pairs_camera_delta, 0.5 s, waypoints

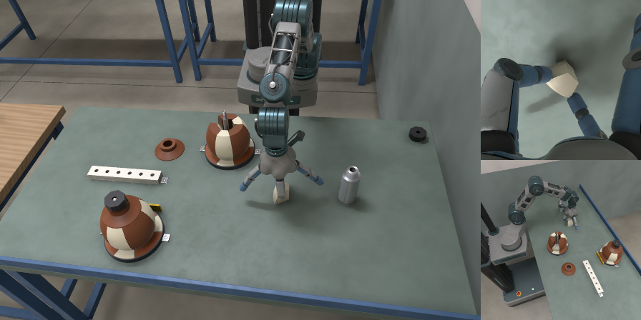R 120 77 1098, 15 66 74, -1 75 -66, 36, tips 0 -28 157, 113 0 147, 0 27 157, -112 0 147. Base. Camera 1785, -9 -66 -74

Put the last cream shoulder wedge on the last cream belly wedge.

position x=-13 y=-22 z=-21 rotation rx=+0.1 ry=+1.2 rz=+1.3 grip=-15 thumb thumb_x=+0 thumb_y=+8 thumb_z=-3 index index_x=-6 index_y=+0 index_z=+4 middle middle_x=+0 middle_y=-15 middle_z=-6 ring ring_x=+14 ring_y=+0 ring_z=+8 | base forward=+0 left=+0 turn_left=+0.0
